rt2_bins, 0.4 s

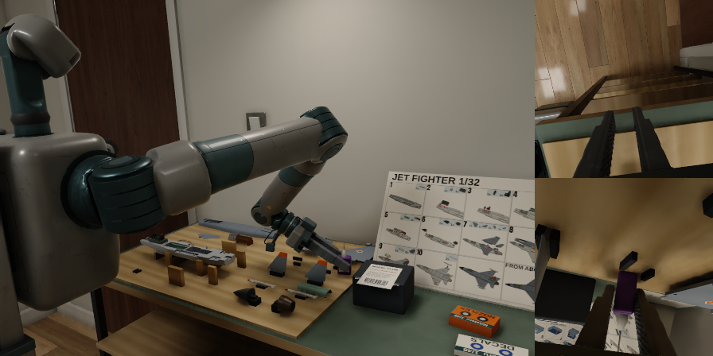R 652 -343 839, 26 -79 -56, 95 31 0, 27. L 496 434 888, 0 0 -100, 100 0 0, 24. Base. Camera -350 -816 1315, 80 57 -20, 57 -82 -6

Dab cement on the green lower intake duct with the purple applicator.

0 128 128 128 128 128 128 213 128 128 128 128 128 128 206 128 128 128
